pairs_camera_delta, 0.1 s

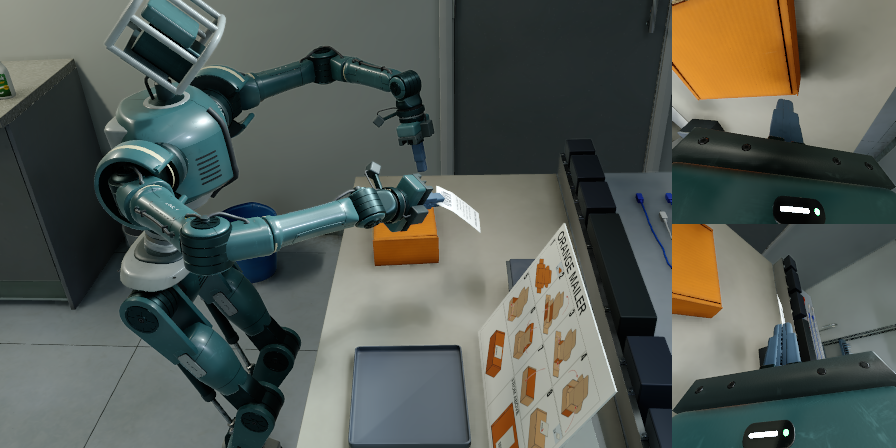R 204 -49 1475, 72 -10 69, 41 -74 -53, 0. L 215 -144 1817, 23 92 33, 44 -39 81, 0. Base. Camera 1001, -9 -84 -53

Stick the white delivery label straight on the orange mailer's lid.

R: position x=+0 y=-1 z=+1 rotation rx=-0.1 ry=-0.1 rz=+0.0 grip=-1 | L: position x=+0 y=+0 z=+1 | base forward=-16 left=-17 turn_left=-2.7
